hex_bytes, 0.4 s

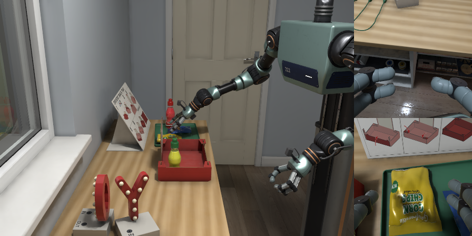R -18 644 1742, -70 71 2, 4 0 100, 98, tips 0 -58 145, 12 57 147, -12 57 147. L 338 607 1051, -75 65 -9, -9 4 100, 44, tips 0 31 129, 12 -30 130, -12 -30 131. Base. Camera 1485, 0 32 95, 100 -1 0

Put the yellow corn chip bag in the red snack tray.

71F79D95A80080080038C800800800800800800800800800800800800800800800A64800800800800800800800800800800800800
